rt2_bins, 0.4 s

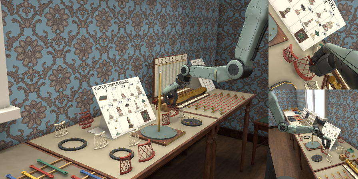R 629 7 858, 6 -26 -96, 88 46 -8, 0, tips 20 48 148, 30 63 149, 8 62 149, -13 50 68. Base. Camera -621 1232 1348, 78 -58 -22, -59 -80 1

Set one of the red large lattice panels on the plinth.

0 126 130 134 130 128 133 254 128 129 128 128 127 128 128 128 128 128 129 128 128 128 128
